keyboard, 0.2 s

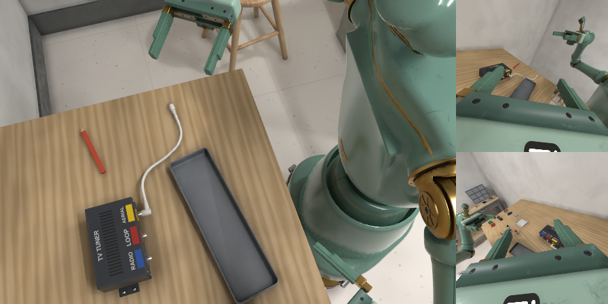R -73 540 420, -35 26 -90, -93 6 37, 86. L 94 629 90, -69 11 71, 69 -18 70, 110. Camera 920, 0 90 43, 100 0 0

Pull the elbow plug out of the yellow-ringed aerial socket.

R> a7 f30 s12 i8 q3 j3 x7 L> d1 s11
